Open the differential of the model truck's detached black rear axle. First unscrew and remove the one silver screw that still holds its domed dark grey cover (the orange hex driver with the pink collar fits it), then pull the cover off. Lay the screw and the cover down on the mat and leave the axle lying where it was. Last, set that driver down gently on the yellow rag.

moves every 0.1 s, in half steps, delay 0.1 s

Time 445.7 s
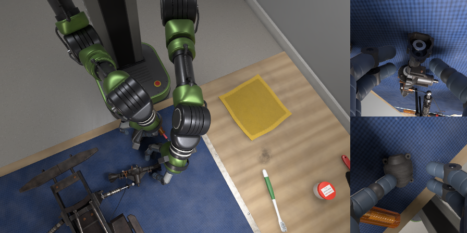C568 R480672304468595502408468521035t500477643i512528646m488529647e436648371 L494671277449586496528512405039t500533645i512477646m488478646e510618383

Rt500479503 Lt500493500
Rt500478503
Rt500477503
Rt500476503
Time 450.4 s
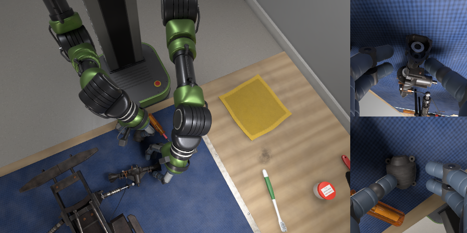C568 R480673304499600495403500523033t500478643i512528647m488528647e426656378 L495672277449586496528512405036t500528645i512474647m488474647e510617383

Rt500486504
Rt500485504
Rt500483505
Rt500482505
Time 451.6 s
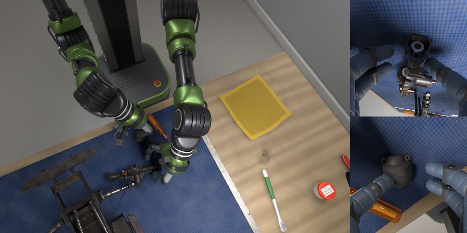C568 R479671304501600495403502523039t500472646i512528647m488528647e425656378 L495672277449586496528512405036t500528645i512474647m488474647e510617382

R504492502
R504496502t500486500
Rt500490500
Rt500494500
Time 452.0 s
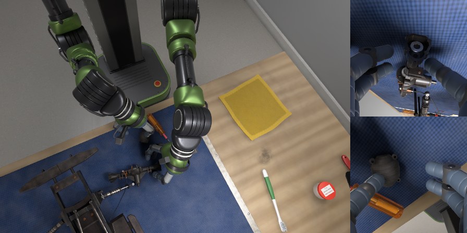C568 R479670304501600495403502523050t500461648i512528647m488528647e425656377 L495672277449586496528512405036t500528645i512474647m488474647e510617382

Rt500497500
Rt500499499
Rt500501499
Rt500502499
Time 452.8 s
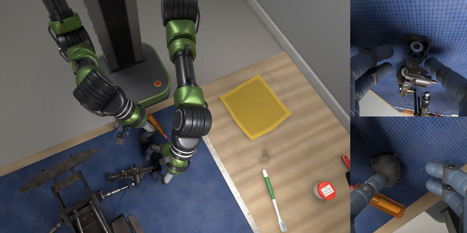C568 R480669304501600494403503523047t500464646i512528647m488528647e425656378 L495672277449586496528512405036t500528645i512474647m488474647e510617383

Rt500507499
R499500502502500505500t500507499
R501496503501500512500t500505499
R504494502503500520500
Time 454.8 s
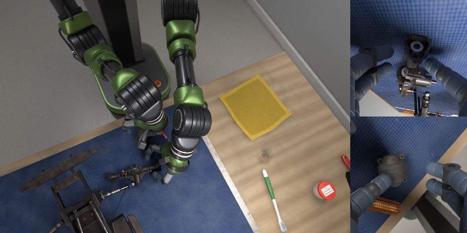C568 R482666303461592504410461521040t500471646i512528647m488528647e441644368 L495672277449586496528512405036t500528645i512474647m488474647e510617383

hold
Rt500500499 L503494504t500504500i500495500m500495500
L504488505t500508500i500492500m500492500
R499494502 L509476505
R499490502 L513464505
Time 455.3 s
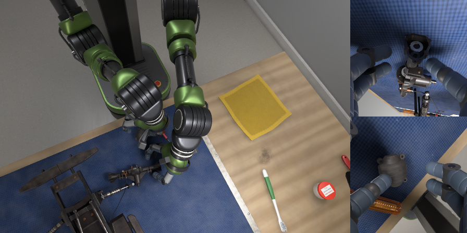C568 R482665303461592504410461521040t500471645i512528647m488528647e441644368 L495672277449586496528512405040t500529645i512472647m488472647e510617383

R501480503498498499500 L520448506
R503472504497496496500 L523438508502498501500
R506466505498488490500 L524436510505498507500
R510464507496480482500t500500501 L525440513509496514500
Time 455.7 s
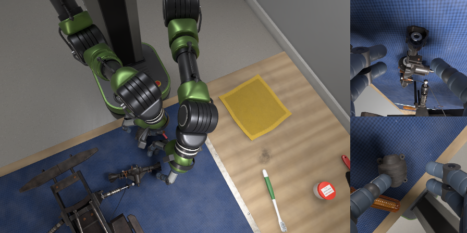C568 R482663303462592503410462521040t500471645i512528647m488528647e441644367 L497666277449586496528512405051t500535645i512467647m488467647e512618383

R516468508493468474500 L524454519513494523500
R520474510491460466500 L524468524516494526500
R520478510489454460500 L525480531519492533500
R517480511485452459500 L524484533522490536500
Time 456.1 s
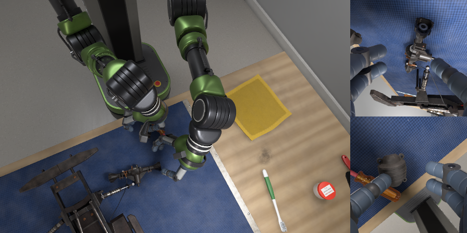C568 R485658304474596495404475507041t500471646i512528647m488528647e439645368 L502656280441581499529521407052t500535645i512466647m488466647e516615382

R512480511483450459500 L526488536524488537500
R512482511481450459500 L525488538524488540500
R509482509479452458500 L527490543525486542500
R504484509478454455500t500501499 L528490546526486545500
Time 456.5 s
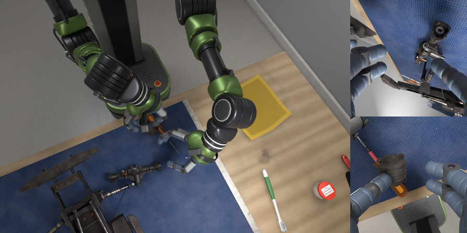C568 R488655305497599484401494484041t500471646i512528647m488528647e433650371 L505654284427568504529536411052t500535645i512466647m488466647e522613382

R501486507477456452500 L529490549528484546500
R499488506478460450500 L530486551529484549500
R499492506480466447500 L530486554530482551500
R502494505485472443500 L531486557530482551500
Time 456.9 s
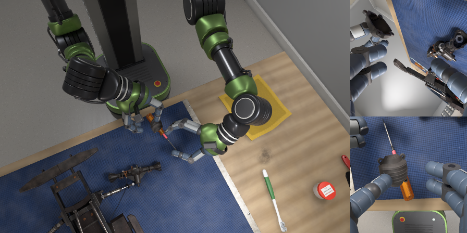C568 R490653306532591475412518455039t500472645i512528647m488528647e425655375 L510652292410544506523558422052t500535645i512466647m488466647e529615385

R509494505489478438500 L532488555528482551500
R515492506495486436500t500499500 L529490553527484548500
R522490505503494434500 L523492550525486542500
R527490505507500434500t500499501 L520492544521488538500
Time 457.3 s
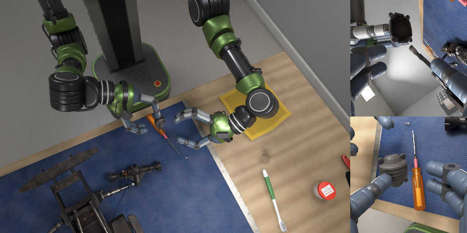C568 R492651306563573475430541442040t500472645i512528647m488528647e417659381 L515650300401516500512575435052t500535645i512466647m488466647e534623392

R529490504511506440500 L515494537517490532500
R528490503513508448500 L511496531514492525500
R521492502511508461500 L506498523510494519500
R515494501509506473500 L505498516507496513500
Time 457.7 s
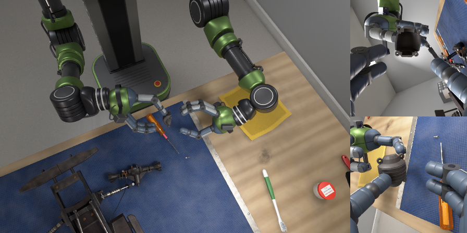C568 R497649307584549477447566446041t500471646i512528647m488528647e414662387 L517649306400497495500583444052t500535645i512466647m488466647e536629397

R508496502506504485500 L502500510
hold
hold
hold
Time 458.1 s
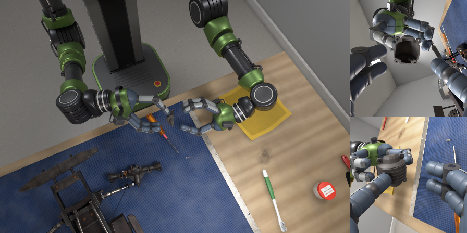C568 R499648307589540477454574450041t500471646i512528647m488528647e413663390 L518648308401491493497584446052t500535645i512466647m488466647e536631399

hold
Rt500500499
L496498503
hold
L496496503
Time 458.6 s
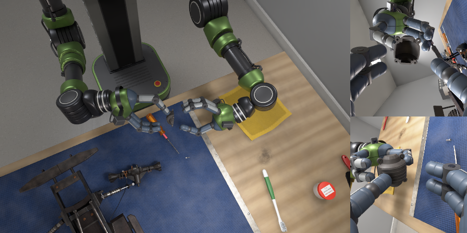C568 R499648307589539477454574450040t500471646i512528647m488528647e413663390 L518649308401491493497584446052t500535645i512466647m488466647e536632399

hold
hold
L498498504
Rt500500501
hold
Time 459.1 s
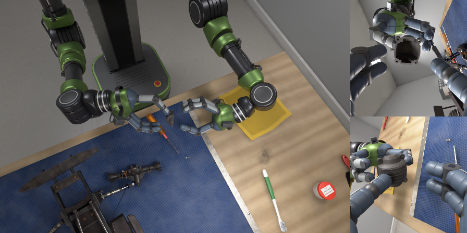C568 R499648307589539477454574450040t500471645i512528647m488528647e413663390 L518648308401491493497584446052t500535645i512466647m488466647e536632399

L495498502t500495499i500504499m500504499
Rt500501500 L490498502t500498500i500502500m500502500
L481496501t500493499i500506499m500506499
L474494502t500500501i500500501m500500501
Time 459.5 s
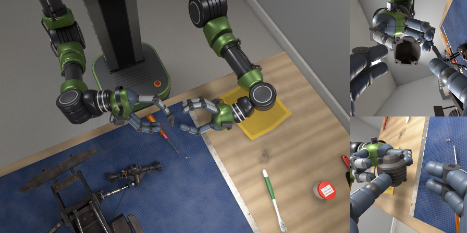C568 R499648307589539477454574450040t500471646i512528647m488528647e413663390 L517648308401491493497584446049t500533645i512468646m488468646e535632399

L470494502t500501501m500499500
L467494503499500502500
L470494502i500499500
L475494501
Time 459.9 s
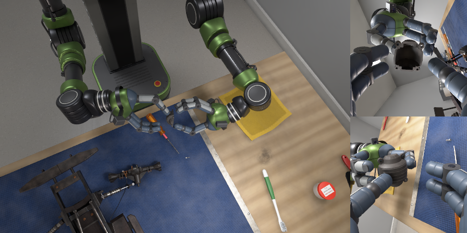C568 R499648307589539477454574450040t500471646i512528647m488528647e413663390 L514648308401492493497584446046t500532645i512469647m488469647e533634400

Rt500499500 L481496501
hold
hold
hold
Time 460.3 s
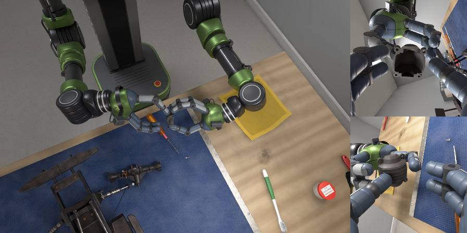C568 R499648307589539477454574450040t500471646i512528647m488528647e413663390 L509647308401491493496584446047t500533646i512468647m488468646e531636401

hold
Lt500495500i500505500m500505500
hold
Lt500495500i500505500
Lt500495500i500505500m500505500
Lt500495500i500505500m500505500
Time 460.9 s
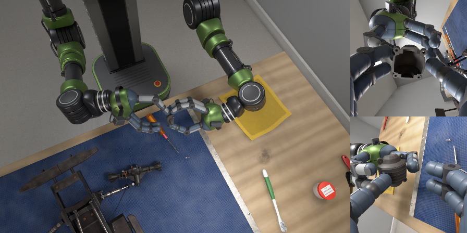C568 R499648307589539477454574450040t500471646i512528647m488528647e413663390 L509647308401491493496584446039t500529646i512473647m488472646e531636401

Lt500495500i500505500
Lt500500499i500505500m500499500
Lt500484494i500512496m500512496
Lt500469485i500524490m500524491
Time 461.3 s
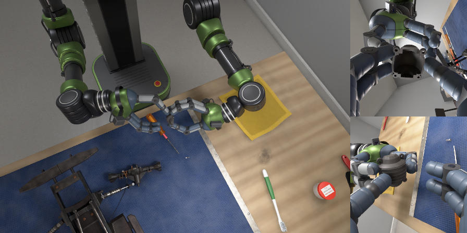C568 R499648307589539477454574450040t500471646i512528647m488528647e413663390 L509647308401491493496584446034t500526646i512476647m488475647e531636401

Lt500458476i500533484m500534485
Rt500501499 Lt500461477
Lt500462479
Lt500463479
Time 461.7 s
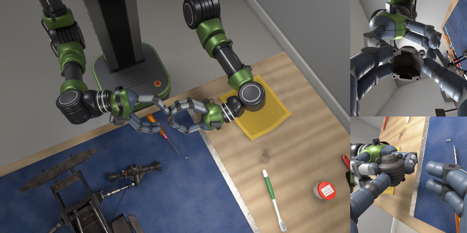C568 R499648307589539477455574450042t500470646i512528647m488528647e413663390 L509647308401491493496584446029t500522643i512477646m488475646e531636401

hold
Rt500503500 Lt500463480m500534485
L499498502
hold
R498498504
R500496504t500503499
R499492506
R500488509500500500500t500503499
R499488511503502499500
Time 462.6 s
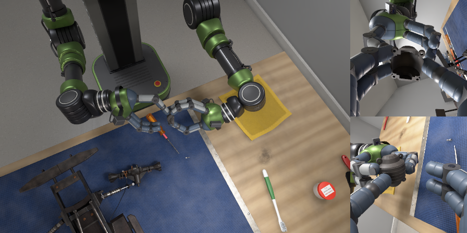C568 R499648307589539477455574450040t500471645i512528647m488528647e413663390 L509647308401490493496584446029t500522643i512477646m488475646e531636401

R498488512508504497500
R497488514513506496500
R497490514519508494500 Lt500465481i500534484m500535484
R498490512t500498500
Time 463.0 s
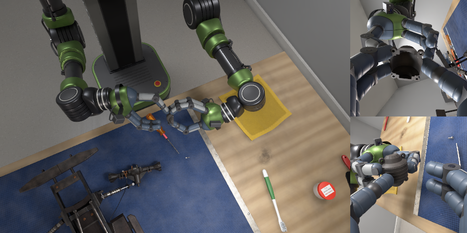C568 R499647308589539477454576453038t500474645i512528647m488528647e413663391 L509647308401490494495584446029t500521643i512476646m488475646e531636401

R497488510505502498500t500497500
R496486507493496501500t500496500
R497484505485492503500t500495500
R497484505478490504500t500494500 Lt500466482i500536483m500536483
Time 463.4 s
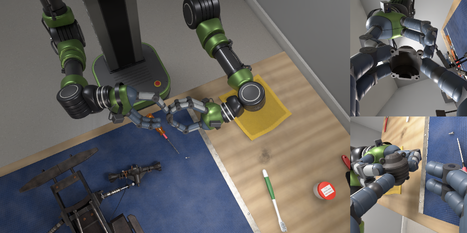C568 R499646309589540477454579460036t500475645i512528647m488528647e413663392 L509647308401490494495584446029t500521643i512475646m488474647e531636401

R496482503478490504500t500493500
R495482504478490502500
R495484504481492501500t500491501
R496486507487494500500t500490501 Lm500538482
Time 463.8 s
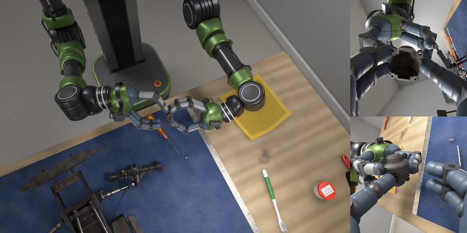C568 R499645308589540477454572449036t500475645i512528647m488528647e414663389 L509646308401490494495584445029t500520643i512475646m488473647e531636401

Rt500489501
R496488507t500489501
Rt500488501
Rt500487501
Rt500486501
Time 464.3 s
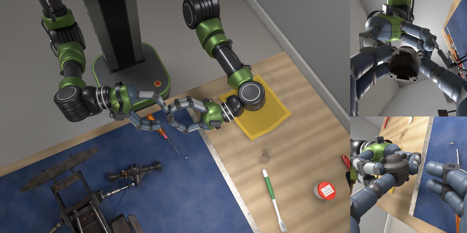C568 R499645308589540477454570445037t500474645i512528647m488528647e414662389 L509646308401490494495583445028t500520643i512475646m488473647e531636401

R495486509496498500500t500486501 Lt500468483
R493486510497500501500t500485501
R490484511498502504500
R486484511497506505500t500485501 Lt500465479i500534485m500536485
R483482511498508508500
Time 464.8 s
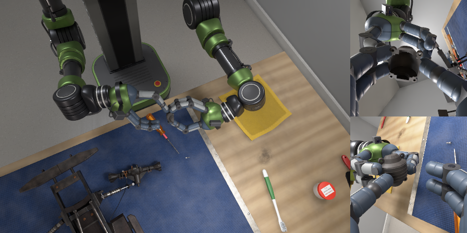C568 R498645308587543475451569446039t500473645i512528647m488528647e414662389 L509646308401490494495583445028t500519643i512475647m488472647e531636401

R480482512498508508500t500486500
R480482512500508509500
R479480514500508509500
R477480513500510509500
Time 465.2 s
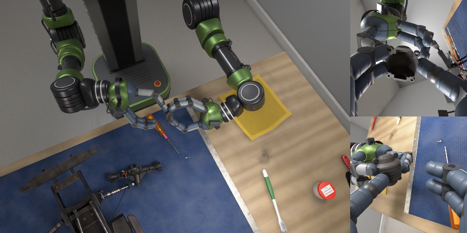C568 R497645308583548471444566450044t500467646i512528647m488528647e413663391 L508646308401490494495583445028t500516642i512472647m488469648e530636401

R477478513500510509500t500493499 Lt500469481i500538483m500540483
R477478513499508506500t500495499
R479480514500504504500t500498499
R482480513499502502500t500500498 L513510498
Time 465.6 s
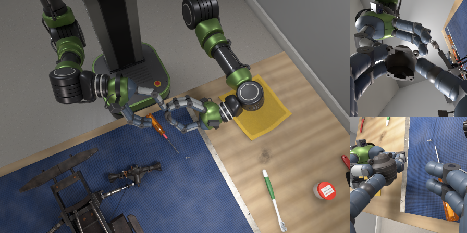C568 R494644308576555465435562456048t500463647i512528647m488528647e413663392 L507646308401490494495583445028t500515642i512471648m488468648e530636401

Rt500502498
Rt500504498
Rt500506498
Rt500508497
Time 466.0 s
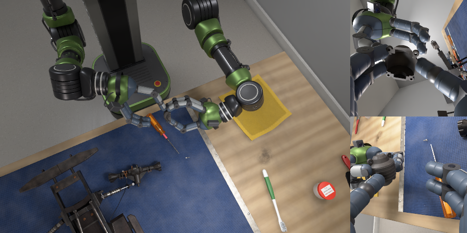C568 R494644309574557464432560458049t500462647i512528647m488528647e413663392 L507646308401490494495583445029t500515642i512471648m488468648e530636401

Rt500509497
Rt500510496
R487484511501498494500t500511496
R486486513506502492500t500511496
R484486514513506489500t500512496
R483486516516510486500t500513496
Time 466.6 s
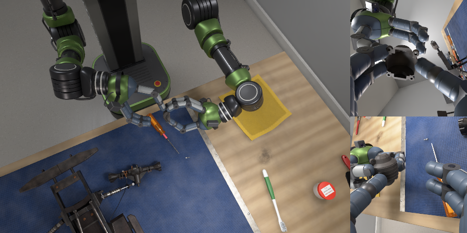C568 R494644309574557464433562460046t500465646i512528647m488528647e413664393 L507646308401490494495584445029t500516642i512471648m488469648e530637401

R483486516519512485500t500514495
R483486516520514483500t500514495
R481486515522514484500t500515495
R485494512521514486500t500505498
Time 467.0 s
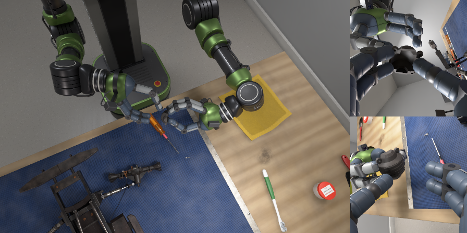C568 R492643311575556465434570473035t500476643i512528647m488528647e412665396 L509647308401491493496584446021t500515642i512477646m488476646e530636401

R495500509519514490500t500495503
R498502508515510492500t500492504
R499500506510508494500t500493503
Lt500473485i500528488m500528489
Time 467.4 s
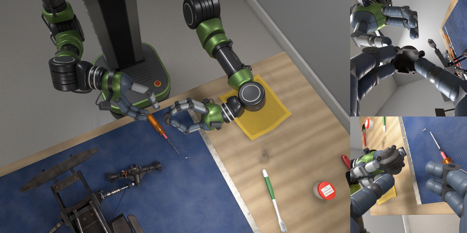C568 R491643312575556465437576484036t500475644i512528647m488528647e410665400 L509647308401491493496584446021t500516642i512478646m488477646e531636401

Lt500478489i500524490m500524491
Lt500479490i500523491m500523492
hold
hold
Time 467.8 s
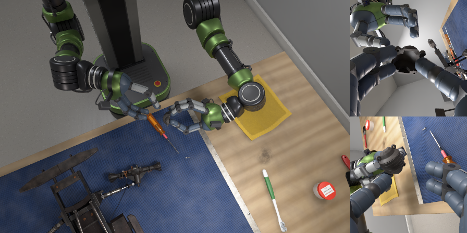C568 R491643312576555465438577487040t500471645i512528647m488528647e410666401 L509647308401491493496584446021t500517643i512479646m488478646e531636401

R497494501 L501500503498500495500t500483492i500518493m500518494
R493490501 L505504503496500487500t500486494i500514495m500514495
R486484502499502497500 L510510503493500474500t500489496i500512496m500512497
R478480502500504496500 L514518503489502460500t500491496i500510496m500510497
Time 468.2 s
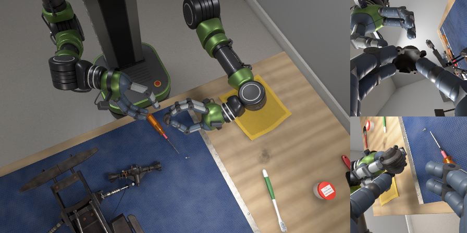C568 R490642312576555465438577487040t500471645i512528647m488528647e410666401 L510648308400495493500584445021t500517643i512479646m488478646e531636401

R473476504 L517524502486502448500t500492497i500509497m500509498
R473472504502502496500 L520528501483502437500t500493497i500508497m500508498
R473472504 L521530499483504433500t500493498i500507498m500507498
R476474503503500499500 L519530499484504431500m500506498
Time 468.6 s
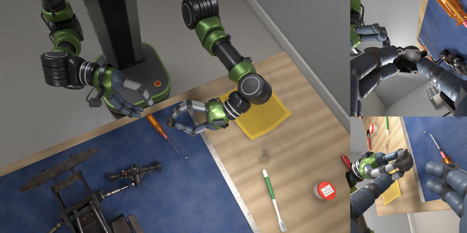C568 R486639312576554464439578488040t500471645i512528647m488528647e409666401 L513653308403524493523576439022t500518643i512480646m488479646e530637401

R478476502502500501500 L516528499484506431500t500494498i500506498
R480476503503498504500 L515524501482506430500
R480478503502498505500 L511520501482508430500m500505499
R480476503502498505500 L510516503482508430500
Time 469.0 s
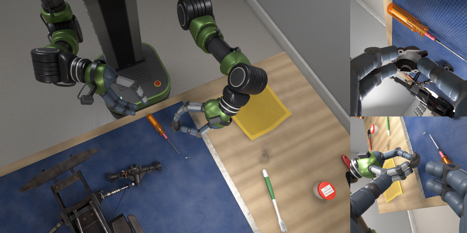C568 R483635312576555465439578489040t500471645i512528647m488528647e409665400 L516659307419559492547556432022t500519644i512481646m488480645e526639402

R478474504499496506500 L505510503482508430500t500494498
R473470504 L503506504481508432500
R467466503496498503500 L502506505481506432500t500492497i500507498m500507498
R461460505 L500506504480504434500t500490496i500508497m500508497
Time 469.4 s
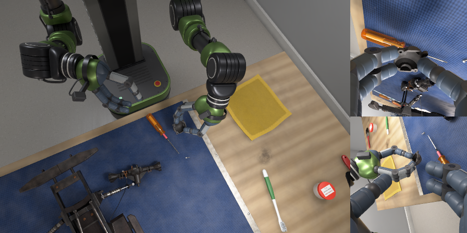C568 R479631313575557466436576488040t500471645i512528647m488528647e409665396 L518661307448584488560527425022t500519644i512481646m488479646e519643404

R460458504496500498500 L502512505481502441500t500489496
R462460503 L502518505483500451500
R471470503 L502526505487500464500
R480480503 L501532503491500478500
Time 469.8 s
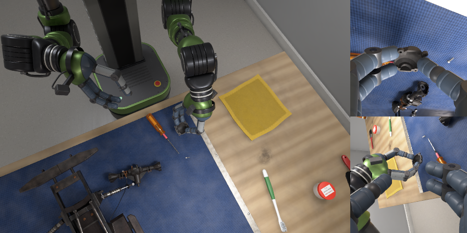C568 R472624313575556465437577487040t500471645i512528647m488528647e408664394 L519664308477595479564498423022t500519644i512481645m488479645e511648409

L501534503t500492497i500506498m500507498
R496492503 L501532503t500494498i500504499m500505499
L501526503
L501518503
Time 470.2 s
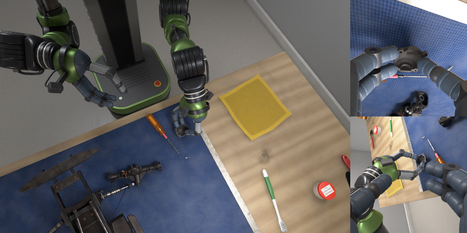C568 R471623313575556465437577487040t500471645i512528647m488528647e408664392 L519669308484596477563492423022t500519644i512481645m488479645e508651413

L501512503
hold
hold
Lt500493497i500506498m500506498
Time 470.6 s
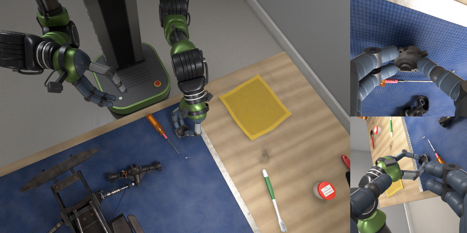C568 R471622313575556465437577487040t500471645i512528647m488528647e408664392 L519671308484596477563492423022t500519644i512480646m488479646e508652414

Lt500491497i500507498m500507498
Lt500489496i500509497m500508497
hold
hold
Lt500492497i500506498m500506498
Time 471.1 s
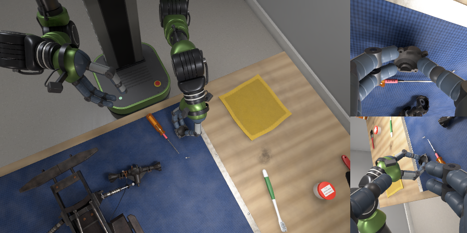C568 R471623313575556465437577487040t500471645i512528647m488528647e408664392 L519671308484596477563492423022t500519644i512481646m488479645e508652414

Lt500501500i500498500m500499500
Lt500512502i500489501m500490501
Lt500516502i500485501m500487502
Lt500516502i500486501m500485502
Lt500508500i500492500m500492500
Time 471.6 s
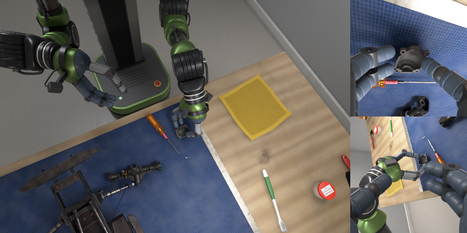C568 R471623313575556465437577487040t500471645i512528647m488528647e408664392 L519672308484596477563492423037t500527645i512473646m488473646e508652414

Lt500503500i500497500m500497500
hold
hold
hold
